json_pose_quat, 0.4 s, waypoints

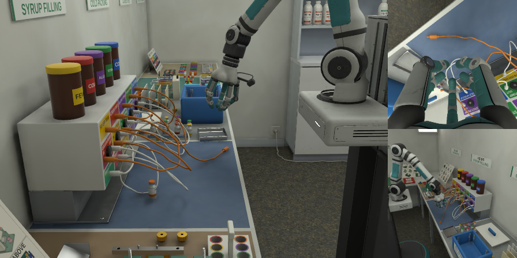R 439 -176 991, 29 7 -96, 95 8 29, 33, tips 0 -24 147, 24 -8 147, 14 20 147, -14 20 147, -23 -8 146. Base. Camera 496 1192 1375, 2 -94 -33, -100 -2 -2
{"arm": {"position": [0.439, -0.176, 0.991], "rotation": [0.083, 0.665, 0.731, 0.124], "gripper": 0.033, "thumb": [0.000, -0.024, 0.147], "index": [0.024, -0.008, 0.147], "middle": [0.014, 0.020, 0.147], "ring": [-0.014, 0.020, 0.147], "little": [-0.023, -0.008, 0.146]}, "base": [0.000, 0.000, 0.000]}

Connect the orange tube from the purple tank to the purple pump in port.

{"arm": {"position": [0.414, -0.206, 0.942], "rotation": [0.067, 0.342, 0.937, -0.017], "gripper": 0.032, "ring": [-0.014, 0.020, 0.146], "little": [-0.024, -0.008, 0.146]}}
